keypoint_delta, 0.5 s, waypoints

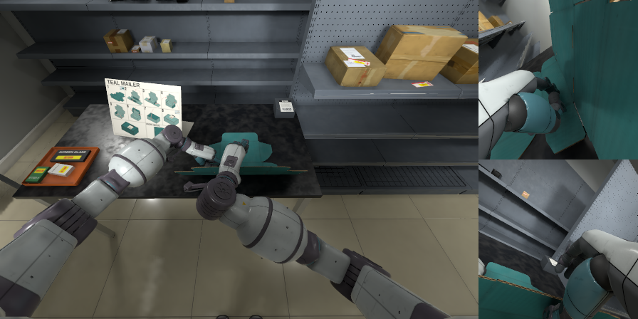R -5 538 421, 19 82 53, 27 -57 78, 62, tips 22 16 153, 30 99 155, 6 99 154. L -141 745 541, 17 99 1, -98 17 -4, 0, tips 44 -95 117, 40 -137 149, 7 -50 80. Base. Head 0 52. Camera 1474, 0 78 62, 100 0 0

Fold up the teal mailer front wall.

R498553435506492516502490504t501503500i500500500 L501505499495500499495501499t500500500i500506503m500500500 B500500500
